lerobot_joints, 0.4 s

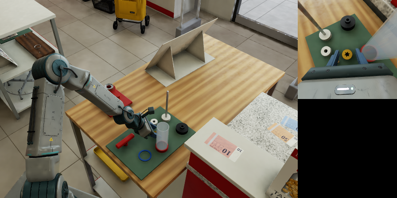R joints -26 51 -43 122 -3 -10 -124, 567 -176 37, 42 -49 -76, -76 -65 0, 52. Torso joints 563. Camera -179 -423 1044, 66 25 -71, 36 -93 0
{"j1.pos": -26.1, "j2.pos": 50.5, "j3.pos": -42.8, "j4.pos": 121.7, "j5.pos": -2.8, "j6.pos": -10.4, "j7.pos": -124.4, "grip.pos": 47, "t1.pos": 563.3}

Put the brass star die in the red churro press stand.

{"j1.pos": -25.6, "j2.pos": 51.7, "j3.pos": -42.2, "j4.pos": 121.2, "j5.pos": -2.6, "j6.pos": -11.5, "j7.pos": -123.8, "grip.pos": 47, "t1.pos": 563.3}
